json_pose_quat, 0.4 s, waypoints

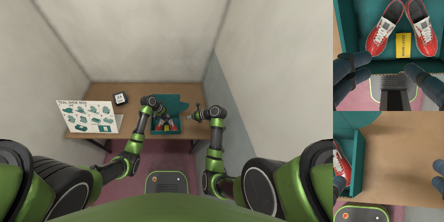R 522 -203 214, 46 3 -89, 15 -99 4, 106, tips 0 -62 146, 12 61 147, -12 62 147. L 526 37 181, 8 1 -100, -11 -99 -1, 40, tips 0 28 145, 12 -29 146, -12 -29 146. Base. Head 0 57. Camera 103 -1 941, 54 0 -84, 0 -100 0
{"right": {"position": [0.522, -0.203, 0.214], "rotation": [0.002, 0.969, 0.078, 0.236], "gripper": 0.106, "thumb": [0.000, -0.062, 0.146], "index": [0.012, 0.061, 0.147], "middle": [-0.012, 0.062, 0.147]}, "left": {"position": [0.526, 0.037, 0.181], "rotation": [0.005, -0.998, 0.054, -0.038], "gripper": 0.040, "thumb": [0.000, 0.028, 0.145], "index": [0.012, -0.029, 0.146], "middle": [-0.012, -0.029, 0.146]}, "base": [0.000, 0.000, 0.000], "head": [0.000, 0.996]}

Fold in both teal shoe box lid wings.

{"right": {"position": [0.616, -0.154, 0.254], "rotation": [-0.024, 0.938, 0.209, 0.274], "gripper": 0.070, "thumb": [0.000, -0.042, 0.145], "index": [0.012, 0.041, 0.146], "middle": [-0.012, 0.043, 0.147]}, "left": {"position": [0.579, 0.106, 0.269], "rotation": [0.016, -0.977, 0.100, -0.189], "thumb": [0.000, 0.030, 0.145], "index": [0.012, -0.028, 0.147], "middle": [-0.012, -0.028, 0.147]}}
